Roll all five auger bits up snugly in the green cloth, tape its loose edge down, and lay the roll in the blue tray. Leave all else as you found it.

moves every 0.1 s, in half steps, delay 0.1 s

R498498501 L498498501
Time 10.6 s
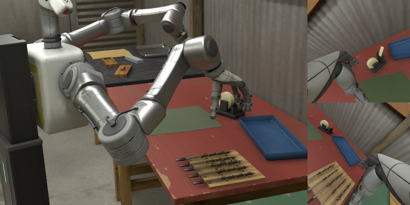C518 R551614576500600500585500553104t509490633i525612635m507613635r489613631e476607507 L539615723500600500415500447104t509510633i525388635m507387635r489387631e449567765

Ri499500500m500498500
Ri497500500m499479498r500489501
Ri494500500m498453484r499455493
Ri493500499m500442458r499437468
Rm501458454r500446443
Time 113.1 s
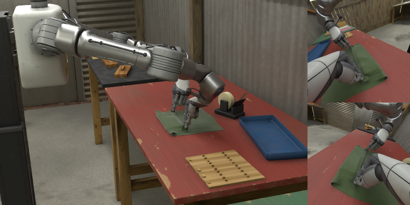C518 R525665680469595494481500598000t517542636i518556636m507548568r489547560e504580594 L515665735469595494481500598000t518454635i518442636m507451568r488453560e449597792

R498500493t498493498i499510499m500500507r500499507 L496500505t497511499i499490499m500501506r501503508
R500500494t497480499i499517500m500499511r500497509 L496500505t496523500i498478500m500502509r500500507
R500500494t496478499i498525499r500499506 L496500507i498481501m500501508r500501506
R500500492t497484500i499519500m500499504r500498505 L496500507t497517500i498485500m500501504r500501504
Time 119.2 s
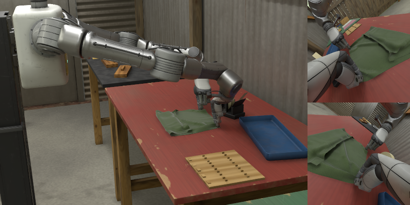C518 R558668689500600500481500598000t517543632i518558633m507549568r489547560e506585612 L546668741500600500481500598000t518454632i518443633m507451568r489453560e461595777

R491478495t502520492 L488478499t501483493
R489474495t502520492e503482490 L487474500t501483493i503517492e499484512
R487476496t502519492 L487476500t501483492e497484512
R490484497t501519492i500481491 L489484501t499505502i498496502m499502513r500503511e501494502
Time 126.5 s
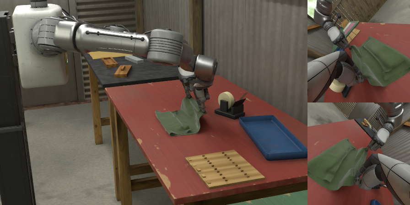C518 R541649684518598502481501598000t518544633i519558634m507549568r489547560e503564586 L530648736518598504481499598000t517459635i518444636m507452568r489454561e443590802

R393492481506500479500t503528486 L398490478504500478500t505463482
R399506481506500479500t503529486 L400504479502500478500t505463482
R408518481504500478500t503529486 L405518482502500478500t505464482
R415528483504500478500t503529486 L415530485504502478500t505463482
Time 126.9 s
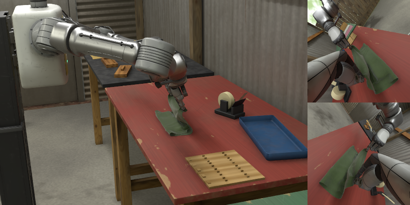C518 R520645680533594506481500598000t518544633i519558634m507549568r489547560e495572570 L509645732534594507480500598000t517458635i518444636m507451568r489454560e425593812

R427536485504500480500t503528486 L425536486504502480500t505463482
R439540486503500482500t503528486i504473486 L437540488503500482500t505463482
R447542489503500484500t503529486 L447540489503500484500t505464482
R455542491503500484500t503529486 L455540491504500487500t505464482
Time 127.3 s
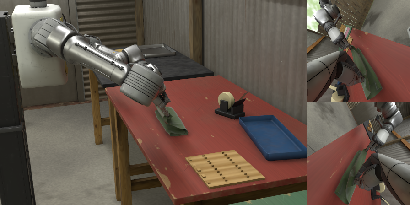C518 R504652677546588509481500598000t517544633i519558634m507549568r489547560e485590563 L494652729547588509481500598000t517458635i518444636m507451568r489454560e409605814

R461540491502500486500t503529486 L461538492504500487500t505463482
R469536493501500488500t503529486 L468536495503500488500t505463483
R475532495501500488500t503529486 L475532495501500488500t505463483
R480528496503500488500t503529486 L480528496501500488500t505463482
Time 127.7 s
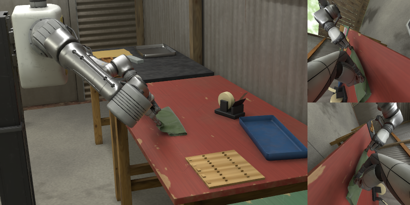C518 R496660676555583511481500598000t517543633i519558634m507549568r489547560e476604560 L486660727555583511481500598000t517458635i518444636m507451568r489454560e397615811

R484522497503500490500t503529486 L486522498503500490500t505464482
R492512498t503529486 L492512500t505464482
Rt503529486 Lt505463482
Rt503529486 Lt505463483
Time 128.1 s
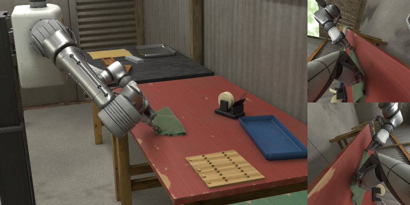C518 R493664675560579512481500598000t517543633i519558634m507549568r489547560e469610560 L483664727561579512481500598000t517458635i518444636m507451568r489454560e390621808

Rt503529486 Lt505463483
Rt503529486 Lt505464482
Rt503529486 Lt505464482
Rt503529486 Lt505464482
Rt503529486 L500498500t505463482
Rt503529486 Lt505463483
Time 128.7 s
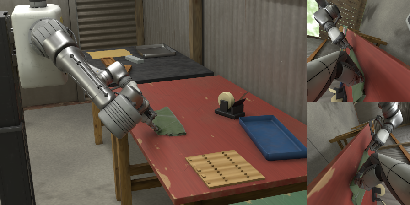C518 R494664675560579512481500598000t517543633i519558634m507549568r489547560e470610560 L483664727561579512481500598000t517459635i518444636m507451568r489454560e390621808

Rt503529486 Lt505463483
Rt503529486 Lt505463483
Rt503529486 Lt505464483
R497498497t501519491i502483491m500500502r500499502 Lt502475489i504524489m500501502r500501502
Rt498496499i499505499m499499508r500497506 L496500501t499500497i500498498m500502507r500502506
R495498494t496479500i498522501m499499506r500498507 L491498502t497520499i498477500m500500509r500503508
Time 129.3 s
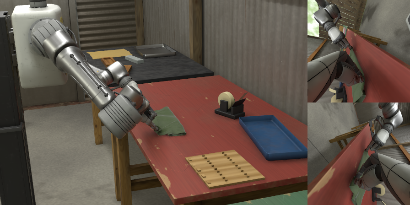C518 R494664675560579512481500598000t517543633i518558634m507549568r489546561e469610559 L484664727561579512481500598000t517458635i518443636m507452568r489454560e390620808

R492496493t496475501i499526502m500499509r500499506 L489496503t496523499i498473499m499499508r500503508
R486494490t497478501r500499506 L486494504t496522500i498476500r500501506
R484490489t499491500i500508500m500499504 L484490506t498509500i499491500m500500502
R487476486500502500500t500498500i500501500m500500502 L483474508500498500500t500502500m500501502
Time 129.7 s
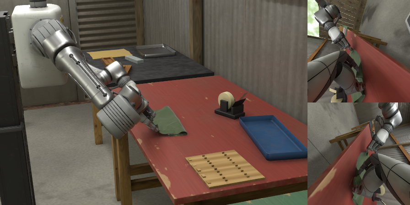C518 R492664674560579512481500598028t514521634i517582636m507547578r489544569e468610558 L482664728560579512481500598028t514479634i516419635m506452578r489458570e388620809

R492458485501506502500 L486458511498494501500i500501500
R499458489505516506500 L495460511493484504500
R508472494507526511500 L503472509489472507500m500500501
R511486497509532513500e494520513 L511484505487466509500
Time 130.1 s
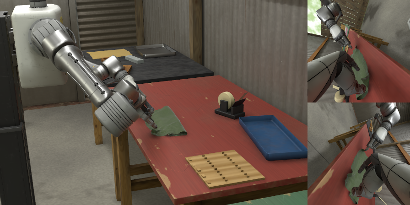C518 R491657671559580510486498599030t513518634i517583636m507547580r489543571e468607555 L479657730559580513475502597031t513482634i516417635m507453580r489457571e386618811

R515492498509534513500e495524515 L513492504487466509500
R515496500509534513500 L513498504487466509500
R514498502509534513500 L513496506487466509500
R515496500509536513500 L513496506487466509500
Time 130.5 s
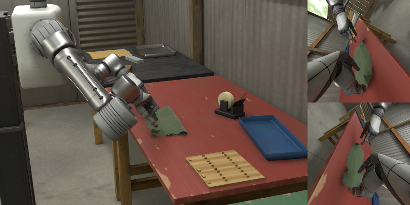C518 R494656670552586502511491599030t513518634i517583636m507547580r489543571e466612558 L482656731549585518452509587030t513482634i516417635m507453580r489457571e385626805

R515496500509536513500 L513496506487466509500
R513496500509534513500 L513496504487466509500
R515496500509534511500 L513496504487466509500
R515496500509534511500 L513496506487466509500
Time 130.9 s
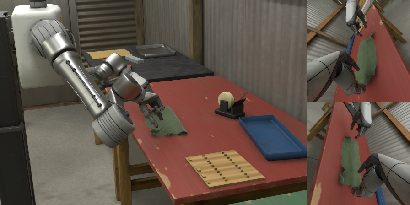C518 R497655670542591495537487592030t513518634i517583636m507547580r489543571e464619562 L484655733538590520431513572030t513482634i516417635m507453580r489457571e386633797

R513496500509534513500 L513496506487466509500
R515496500509534513500e500520527 L513496506487466509500
R515496498507534512500 L513496506487466509500
R515496498507534512500 L513496506489466507500
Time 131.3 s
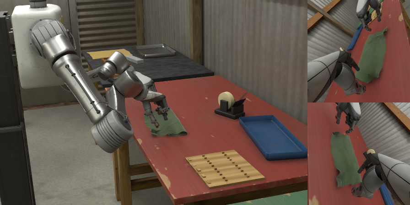C518 R500655670531595493560486579030t513518634i517583636m507547580r489543571e462625567 L487655734526595518415514550030t513482634i516417635m507453580r489457571e388640788

R515496498509534513500 L514496508489466507500
R515496498509534513500 L512496508487466509500
R513496500509534513500 L513496506487466509500
R513498500509534511500 L513498506487466509500
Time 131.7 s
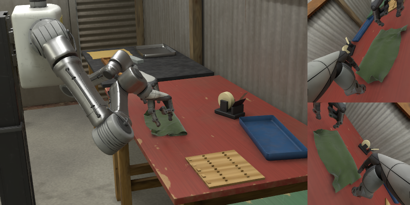C518 R503655670519598492579489560030t513518634i517583636m507547580r489543571e462630574 L490655735516598514404511526030t513482634i516417635m507453580r489457571e392645780

R515498498509534511500 L514496508487466509500
R515496498509534513500 L514496508487466509500
R515496498509532513500e505514531 L512496508489466509500
R513498498507530512500e506510529 L510498507489468509500
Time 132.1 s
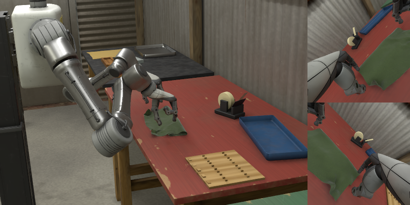C518 R506654670508600496592494538030t513518634i517583636m507547580r489543571e460635580 L493654737506600507400506500030t513482634i516417635m507453580r489457571e397648771

R511496497505528510500 L508498507489472507500
R505496497503518505500 L505496504494484505500
hold
R498498499500500500500
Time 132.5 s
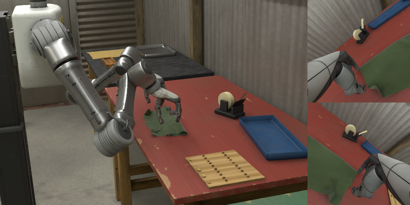C518 R508654669500600500598500519030t513518634i517583636m507547580r489543571e460637585 L495654738500600500402500481030t513482634i516417635m507453580r489457571e402649765

hold
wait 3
R499498502
hold
hold
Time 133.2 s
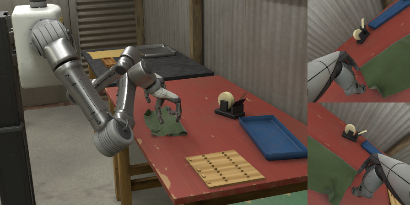C518 R508654669500600500598500519030t513518634i517583636m507547580r489543571e461637586 L495654738500600500402500481030t513482634i516417635m507453580r489457571e402649765

hold
R498516506501500496500 L500516494501498496500
R497534512502500494500t500505500i500495500m500500499r500500499 L503534490500498494500t500495500i500505500m500500499r500500499
R495542515502500494500t500501500i499499500m499500500r500501500 L503542488500500494500t500499500i500501500m500501500r500499500
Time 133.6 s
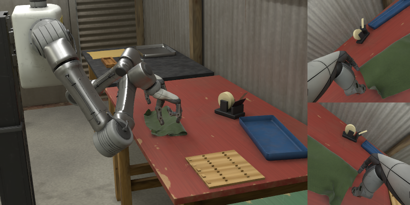C518 R509657670501600500598499519030t513519634i517583636m507547580r489543571e460637586 L495657737501600500402501480030t513481634i516417635m507453580r489457571e401650764

R495540515502500494500t500503500i500498500 L503540488502502494500t500497500i500502500m500501500
R497534512t500499500m500500501 L503534490t500501500m500500501r500500501
R498526506501500496500 L500526494501500496500t500500499
R499520502r500499500 L499520498t500501500
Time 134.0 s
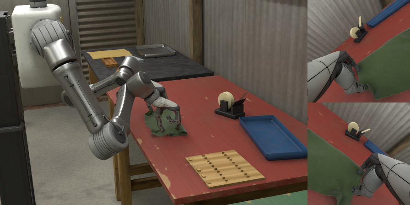C518 R508665673504600501598496519027t514521634i517581636m507547580r489544571e456640586 L496665735504600501402504481027t514479634i516420635m507453580r489456572e397651762

R498516501 L498516499
R498510499e503498497 L498510499
Rt500501500 Lt500500501
Lt500501500
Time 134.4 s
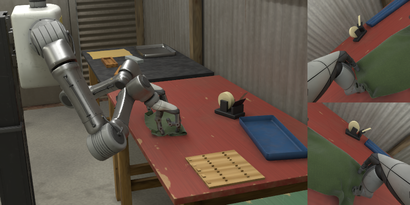C518 R508667673505600501598495519027t514521634i517580636m507547580r489543571e455641586 L496667735505600501402505481026t514479634i516420635m507453580r489457572e395652762

Rt500500501 Lt500501500
Ri500498500 Lt500498500i500501500
Rt501504501i500495500 Lt501496500i500505500
R498504499500500500500t501505500 L500502500
Ri500495500 Lt501496500i500505500
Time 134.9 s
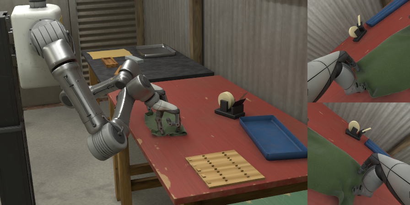C518 R508667673505600501598495519025t514521634i517579636m507547580r489543571e455641586 L496667735505600501402505481025t514478634i516421635m507453580r489457572e395652762

Rt501506500i499495500 L499500502499500502500t501496500i500505500
R500504500500500500500i500495500 L498500501i500505500
Rt501505500i500494500 Lt501496500i500505500
Rt501506500i500494500 Lt501496500i500506500
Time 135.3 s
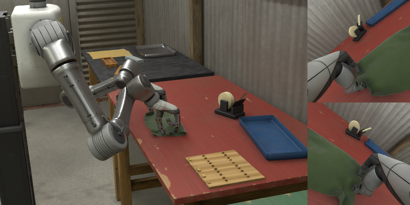C518 R508667673504600501598496519019t514525635i516573636m507547580r489543571e455641586 L496667735504600501402504481018t515474634i516426636m507453580r489457572e395652762

Rt501506500i500494500 Li500506500
R500504500498500499500t501506500i500493500 L498500499499500502500t500496500i500507499
Rt501506500i501493500 Lt501496500i501508499
R500504500499500502500t501506500i501492500
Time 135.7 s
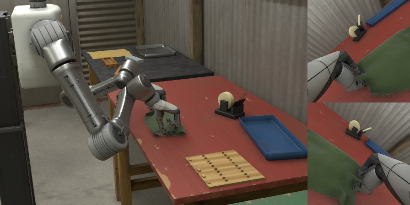C518 R508667673503600501598496520011t515530635i517567636m507547580r489543571e456640586 L496667735504600501402504481012t515470634i516430636m507453580r489457572e395652762

Rt501506499i501492499 Lt501496500i501505500
Rt501506500i501491499 L500500500499500502500i500505500
Rt501505500i501491498 Lt500496500i500505500
Rt501504500i501497499 Lt501496500i501506499
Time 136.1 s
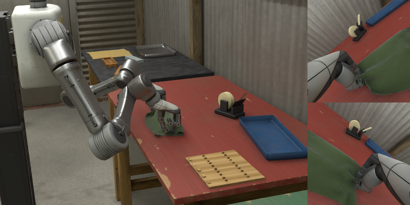C518 R509667673503600501598497520001t516536634i517560637m507547580r489543571e456640586 L496667735503600501402503481005t516465634i517436636m507453581r489457572e396652762

R496504499499500502500t501506500 Lt501496500i501507499
Rt501506500 L498502501499500502500t501496500
Rt501507500 Lt501496500i501506500
R498504499499500502500t501508498i501492498 Lt501495500i500501500
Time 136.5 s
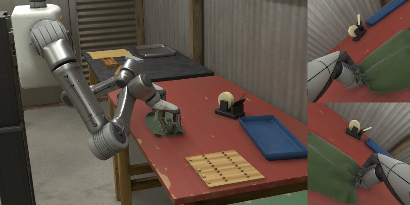C518 R508667673502600501598498520000t517539635i518560636m507547580r489543571e456640586 L496667735502600500402502481000t516462634i517440636m507453581r489457572e396652762

Rt502519493i503480493m500500497r500501497 L498502499t501494500
Rt503529487i505469487r500500497 L498502499499500502500t501493499
R501502498499500502500t504530486i506467485m500500496r500500497 L500500500t501495499i501503499
R501490498t504530486m500500497r500500497 L501490502t501487495i502515495m500500498r500500498
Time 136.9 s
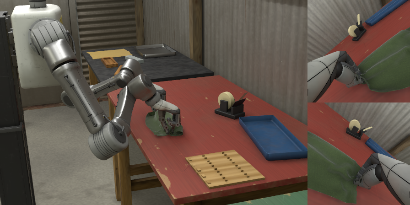C518 R508667673502600501598498520000t517542635i518558636m507547578r489544569e456640587 L496667735502600500402502481000t517460635i517440636m507453581r489457572e397652762

R503478497t504531486i506469485m500500497r500500497 L501478504499500502500t502477491i504525490m500500496r500500497
R502470499499500502500t504532486m500500497r500500497 L501470504t504470486i506531485r500500497
R502470499t504532486m500500497r500501497 L501470502501500502500t504470487m500500497r500500497
R500478500t504532486m500500497r500501497 L502480501t503470487i505530485m500500497r500500497
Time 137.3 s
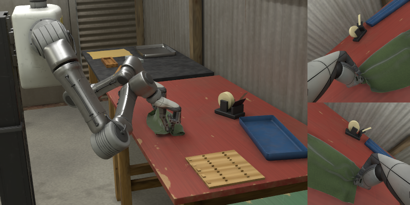C518 R509664673500600500598500519000t517541635i518557636m507547574r489543566e458640587 L497664735501600500402500481000t517459635i518442636m507453577r489457569e399651762

Rt504532486m500500497r500501497 Lt504470487m500500497r500500497
Rt504532486m500500497r500501497 L498498501t504470487m500500497r500500497
R498498499t504532486m500500497 Lt504470487m500500497r500499497
R502496501t504534484i506468483m500501498r500501499 L499496502t504468485i506532483m500500497r500499497
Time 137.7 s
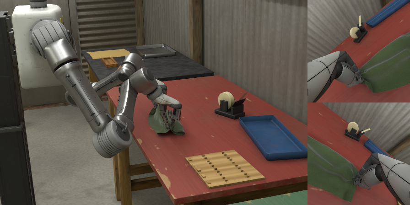C518 R509661673500600500598500520000t517541635i518557636m507547571r489545562e459639588 L497661735500600500402500481000t517459635i518442636m507453574r489457565e401651762

R515484500t505535483i507466482m500501498r500502499 L513482506t504467484i506534482m500500497r500499497e521490508
R529470502t505535483m500501499 L526470510t504467484m500500497e538486511
R543470504t505535483 L540470512t504467484m500499497r500499498e548484508
R550478508t504535483 L549478512t504467484i506534482e549484504
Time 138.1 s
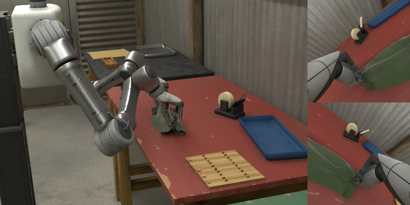C518 R513658673500600500598500520000t517541635i518557636m507548568r489547560e462638589 L500658736500600500402500481000t517458635i518442636m507453570r489455562e405649763

R553488510t504535483 L553486511t504467484m500499499r500498499e547482503
R553496510t504535483 L553496511t504467484
R553504510t504535483 L552504513t504467484
R552510509t504535483 L552510513t504467484
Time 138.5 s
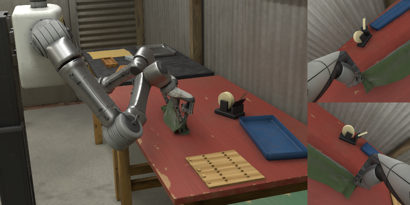C518 R524656675500600500598500520000t517541635i518557636m507548568r489547560e468634592 L511656739499600500402499481000t517458635i518442636m507452568r489454560e415646764

R550518508t504535483 L549518510t504467484
R546524507t504535483e517488511 L545524509t504467484
R542526506t504535483 L539526509t504467484
R536524504t504535483 L535526508t504467484
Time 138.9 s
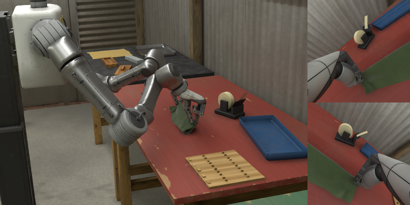C518 R535660677499600500598501520000t517541635i518557636m507548568r489547560e472632595 L522660741499600500402499481000t517458635i518442636m507452568r489453560e421643764

R528526504t504535483 L527524506t504467484
R522522502t504535483 L521522506t504467484
R512514501t504535483 L512514503t504467484
Rt504535483 Lt504467484
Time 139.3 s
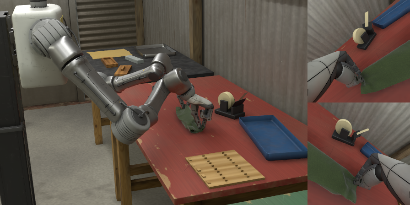C518 R542665678499600500598501520000t517541635i518557636m507548568r489547560e474631597 L529665743499600500402499481000t517458635i518442636m507452568r489453560e424641763

Rt504535483 Lt504467484
Rt504535483 Lt504467484
Rt504535483 L497504503t504467484
Rt503528487i505473486m500500501r500499501 Lt503474488i505527487m500500501r500501501
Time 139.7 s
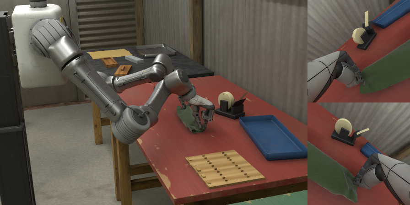C518 R543666678500600500598500519000t517541635i518557636m507548568r489547560e474631597 L530665743500600500402500481000t517458635i518442636m507452568r489453560e425641763

R499502498t500507496i501497498m500499506r500497506 Lt500494496i501506496m500502504r500502505
Rt498486499i499516499m500501508r500499507 Lt498514499i499485499m500503508r500503508
Rt497480500i498523500m500499510r500498509 Lt497519500i499480500m500501507r500501506
Rt496478500i498523499m500498505 Lt496521501i498477500r500501506
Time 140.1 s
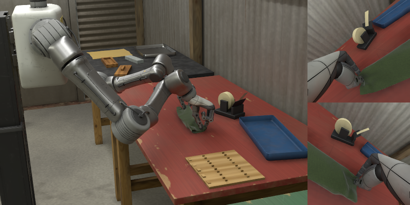C518 R543666678500600500598500519000t517541633i518560636m507548573r489545565e474631597 L530666743500600500402500481000t517460633i518440635m507454572r489456565e425641763

Rt498489500i499510500m500499504 Lt498511501i499489500m500500502
Rt500498500i500501500 Lt500503500i500498500m500500502
Ri500498500r500500501 Lt500499500i500502500m500499504r500500501
Lm500499503
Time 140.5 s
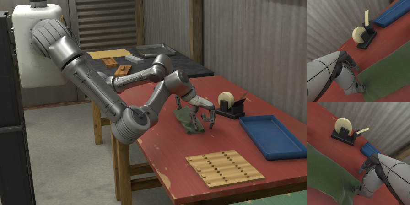C518 R543666678500600500598500520026t514521634i516580635m507547580r489544571e474631597 L530666743500600500402500481026t514479634i516420635m507454577r489457571e424641763

R498500501i500499500 L498500499t500499500
hold
hold
R500490494 L496490507
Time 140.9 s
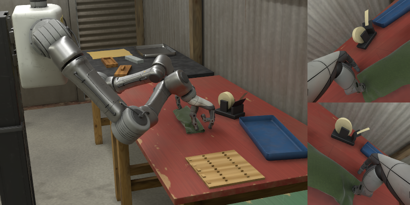C518 R543666678500600500598500520024t514523634i516579635m507547580r489544571e474631597 L530666743500600500402500481025t514478634i516421635m507453580r489456571e424641763

R501478484 L493478517
R496462478 L490462520
R491448481 L486448519
R480450511 L479450521
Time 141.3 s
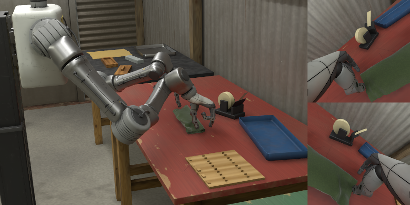C518 R543662676500600500598500520024t514523634i516579636m507547580r489544571e474630595 L529662746500600500402500481024t514478634i516421635m507453580r489456571e424641765

R468462551e520496544 L476464531
R459478582e519502568 L474478538
R457488596e515504582 L475488541
R459492596 L477492541
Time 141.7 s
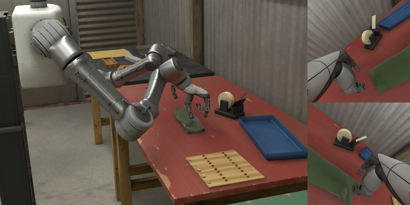C518 R537654684500600500598500520024t514523634i516579636m507547580r489544571e477630601 L524654752500600500402500481024t514478634i516421635m507453580r489456571e422640769

R461490591 L477492535
R466492571 L481494528
R475494551500500500500 L486496519
R486498527 L493496508e496496513
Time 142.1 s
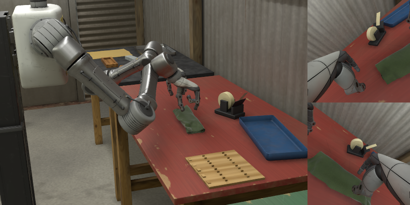C518 R529653703500600500598500519024t514523634i516579636m507547580r489544571e478631618 L520653760500600500402500481024t514478634i516421635m507453580r489456571e418640774

R495498511
hold
L499498498
hold
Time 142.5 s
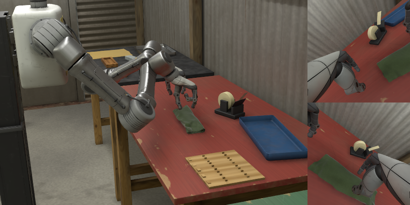C518 R528653707500600500598500519024t514523634i516579636m507547580r489544571e478631621 L519653761500600500402500481024t514478634i516421635m507453580r489456571e417639776

hold
hold
R499498496
hold
hold
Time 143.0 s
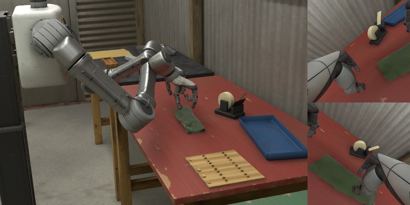C518 R528653706500600500598500519024t514523634i516579636m507547580r489544571e478631621 L519653761500600500402500481024t514478634i516421635m507453580r489456571e417639776

hold
R491512489500502500500t500502500i500497500
R485526481500504500500t501505500i500495500
R483532478i500495500e485512479
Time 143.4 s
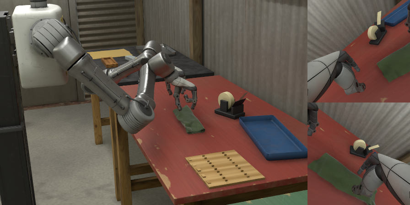C518 R527655705500600500598500518023t514524634i516578636m507547580r489544571e477631620 L519653761500600500402500481024t514478634i516421635m507453580r489456571e417639776

R488530484500502500500t501504500i500494500e489508482
R494526492t501504500i500494500
R495524496i500494500
R496520499t501504500i500494500
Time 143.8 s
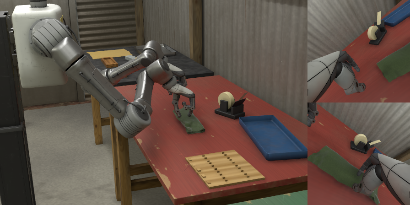C518 R525661703500600500599500517014t515529634i517570636m507547580r489544571e474634617 L519653761500600500402500481024t514478634i516421635m507453580r489456571e417639776

R499520498t500504500i500495500
Rt501504500i501495500
Rt501504500i501495500
R498502499t501504500i501495500
